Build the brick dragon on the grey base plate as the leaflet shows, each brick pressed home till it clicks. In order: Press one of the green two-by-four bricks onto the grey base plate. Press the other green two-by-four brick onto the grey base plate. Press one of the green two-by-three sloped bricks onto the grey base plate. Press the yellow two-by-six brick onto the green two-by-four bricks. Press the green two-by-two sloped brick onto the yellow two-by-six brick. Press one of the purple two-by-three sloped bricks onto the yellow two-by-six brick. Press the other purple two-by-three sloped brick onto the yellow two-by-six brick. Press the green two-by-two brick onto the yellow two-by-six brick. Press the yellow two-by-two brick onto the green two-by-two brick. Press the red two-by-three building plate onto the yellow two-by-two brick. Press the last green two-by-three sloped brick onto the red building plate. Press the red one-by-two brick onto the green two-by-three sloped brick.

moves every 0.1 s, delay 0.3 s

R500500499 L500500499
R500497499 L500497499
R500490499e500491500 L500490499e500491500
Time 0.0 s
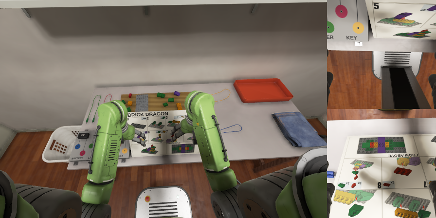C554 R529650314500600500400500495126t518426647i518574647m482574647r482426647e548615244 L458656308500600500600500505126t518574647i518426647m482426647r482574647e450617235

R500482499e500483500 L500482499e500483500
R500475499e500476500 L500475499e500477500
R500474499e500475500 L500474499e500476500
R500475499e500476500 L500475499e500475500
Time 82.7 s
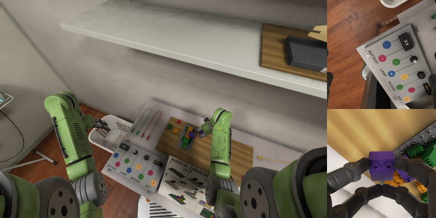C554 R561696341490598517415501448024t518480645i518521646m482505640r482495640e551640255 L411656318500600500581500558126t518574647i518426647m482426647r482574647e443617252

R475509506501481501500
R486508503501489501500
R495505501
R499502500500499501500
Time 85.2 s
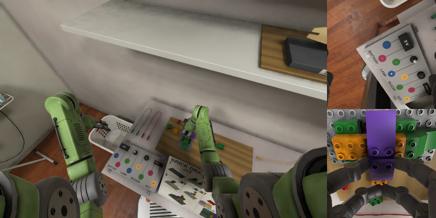C554 R538708348482598507460500408024t518480645i518521646m482505640r482495640e549639266 L411657318500600500581500558126t518574647i518426647m482426647r482574647e443618252

R501509497
R501506498
hold
hold
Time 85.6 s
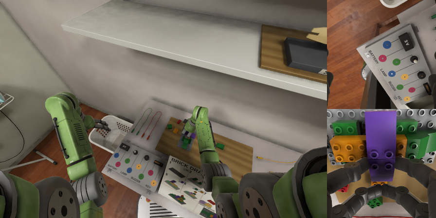C554 R538709348483598508460500408024t518481645i518521646m482505640r482495640e549639267 L411658319500600500581500558126t518574647i518426647m482426647r482574647e443619253

R501503498t500516494i500475490m500486493r500514493
R501501499t500501500i500499500m500499500r500501500
R501500499t500499500i500501500m500501500r500499500
Rt500498500i500501500m500501500r500499500
Rt500498500i500501500m500501500r500499500
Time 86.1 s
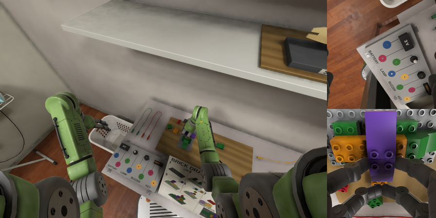C554 R538709348483598507460500408025t518480645i518521646m482505641r482495641e549639267 L411658319500600500581500558126t518574647i518426647m482426647r482574647e443619253

Rt500498500i500501500m500502500r500498500
R500499499t500490500i500508500m500516503r500485503
R500498499t500490501m500519504r500481504
R500496499t500493501i500505500m500518504r500482504
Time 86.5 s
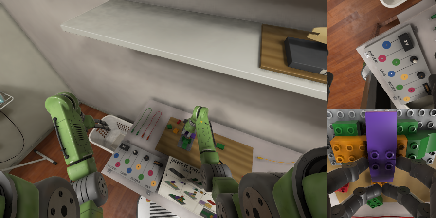C554 R538709348483598507460500408031t518478646i518524646m482507642r482492641e549639266 L411657318500600500581500558126t518574647i518426647m482426647r482574647e443618252

R499494500500501500500t500499500m500511502r500488502
R495491503500506500500t500501500m500506501r500494501
R489490508500513500500m500504501r500496501
R481492514500521500500
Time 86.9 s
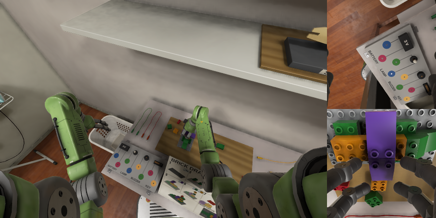C554 R538708348483598507460500408046t518468646i518531646m482525646r482475645e549639266 L411657318500600500581500558126t518574647i518426647m482426647r482574647e443618252

R474496519500528500500
R468499523501535500500
R465501526501540500500
R465505526501539500500
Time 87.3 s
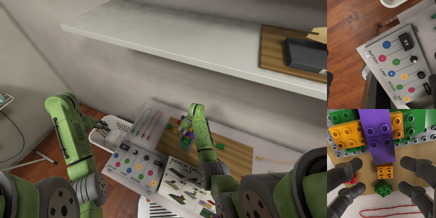C554 R532705352485598511440500420045t518470646i518531646m482530647r482470646e547639268 L411657318500600500581500558126t518574647i518426647m482426647r482574647e443618252

R468509524501536500500
R474515518501529501500
R482518513501521501500
R491515507501513501500
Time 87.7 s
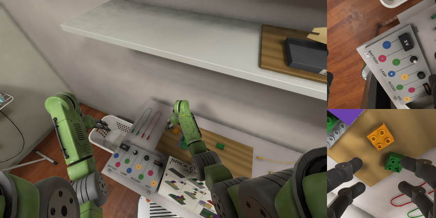C554 R518707364494598518407501462045t518470646i518531646m482530647r482470647e541637276 L411657318500600500581500558126t518574647i518426647m482426647r482574647e443618252

R497509502
R500504499500502500500
hold
hold
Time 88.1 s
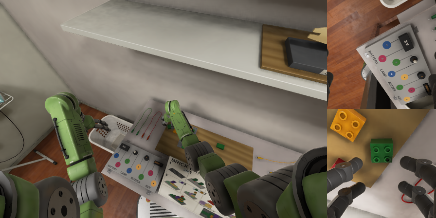C554 R512713369498598520401500489045t518470646i518531646m482530647r482470647e536634284 L411658318500600500581500558126t518574647i518426647m482426647r482574647e443618252

hold
R501503500e501508500
R501508500501500501500e500508501
R501511500
R500510500
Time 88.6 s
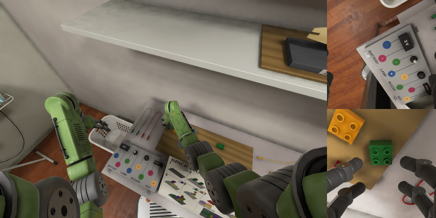C554 R511714369498598519401500489045t518470646i518531646m482530647r482470647e535634285 L411657318500600500581500558126t518574647i518426647m482426647r482574647e443618252

R500509498
R500506499
hold
R501500499
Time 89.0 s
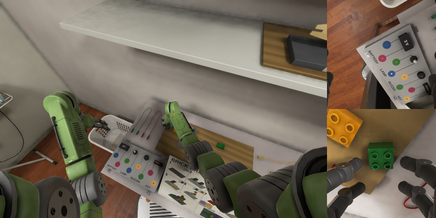C554 R511716369498598520401500489045t518470646i518531646m482530647r482470647e535634286 L411656318500600500582500558126t518574647i518426647m482426647r482574647e443617252

hold
hold
Rt500502500i500497500m500497500r500503500
Rt500508500i500492500m500491500r500508500
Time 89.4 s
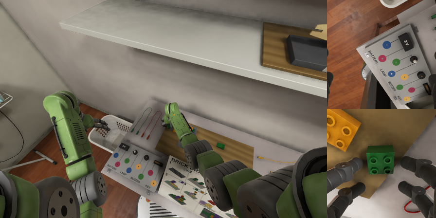C554 R511718369498598520401500489045t518470646i518531646m482530647r482470647e535634286 L411656318500600500581500558126t518574647i518426647m482426647r482574647e443617252

Rt500511500i500488500m500488500r500512500
Rt500511500i500488500m500488500r500512500
Rt500511500i500488500m500489500r500511500
Rt500510496i500484494m500486494r500514494
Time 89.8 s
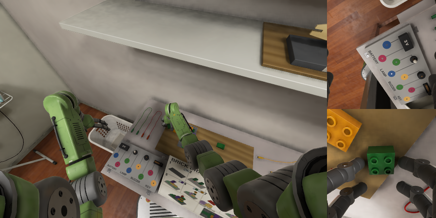C554 R511718369498598520401500489037t518474646i518527647m482526647r482474647e535634286 L411656318500600500581500558126t518574647i518426647m482426647r482574647e443617252

Rt500521489i500468483m500472484r500527485
Rt500530482i500456472m500465475r500535476
Ri500458474m500474482r500526482
R500495499t500533483i500456474m500473483r500527483
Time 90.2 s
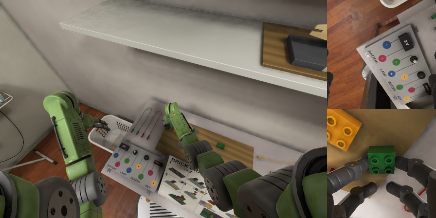C554 R511718369498598520401500489026t518479647i518522647m482510644r482489644e535634286 L411656318500600500581500558126t518574647i518426647m482426647r482574647e443617252

R501490499
R504483498500501500500t500532484
R509478497500503500500
R519473495500507500500
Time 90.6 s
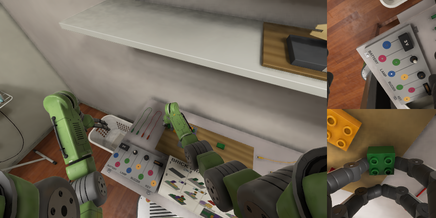C554 R511717369498598520401500489024t518480646i518521646m482505640r482495640e535634285 L411656318500600500581500558126t518574647i518426647m482426647r482574647e443617252

R531472492500511500500
R544478489500517500500
R554485487499521500500
R557493486499522500500
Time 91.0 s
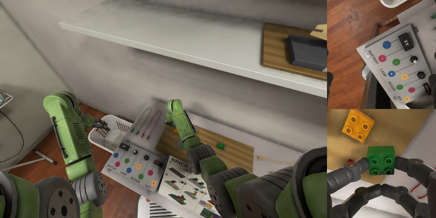C554 R517707368499598520400500496024t518480646i518521646m482504641r482495641e538635282 L411656318500600500581500558126t518574647i518426647m482426647r482574647e443617252

R554498487500520499500
R544501489500517499500
R532500492500513499500
R518500495499507499500
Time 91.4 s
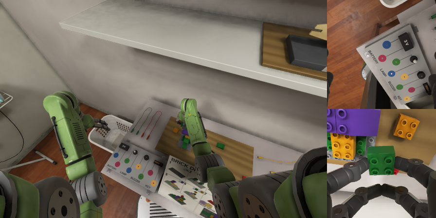C554 R538702363504598520403499525024t518480646i518521646m482504641r482495641e544638275 L411656318500600500581500558126t518574647i518426647m482426647r482574647e443617252

R508499498499503500500
R503499499500501500500
hold
hold
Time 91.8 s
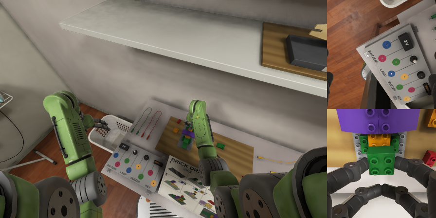C554 R550702360508598518408500539024t518480646i518521646m482504641r482495641e548639271 L411656318500600500581500558126t518574647i518426647m482426647r482574647e443617252

R500499500
R500500500
R500504499
R500508499
R500508499
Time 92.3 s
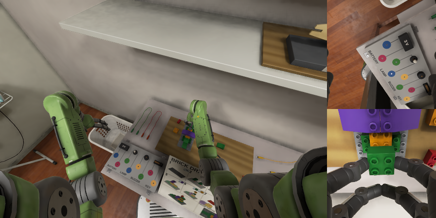C554 R550702360508598518408500540024t518480646i518521646m482504641r482495641e548639271 L411656318500600500581500558126t518574647i518426647m482426647r482574647e443617252

R501506499
R501504498
R500503499
R500504499
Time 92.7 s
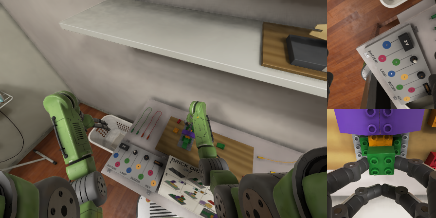C554 R550705360508598518408500540024t518480646i518521646m482504641r482495641e548640271 L411656318500600500581500558126t518574647i518426647m482426647r482574647e443617252

R500506499
R500508498
R500510497
R500511497
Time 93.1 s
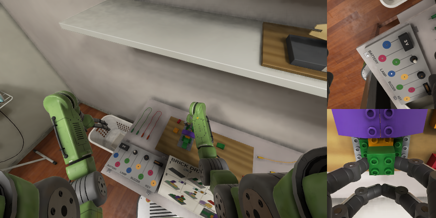C554 R550707360508598518408500540024t518480646i518521646m482504641r482495641e548640272 L411656318500600500581500558126t518574647i518426647m482426647r482574647e443617253

R500512497
hold
hold
R501512497
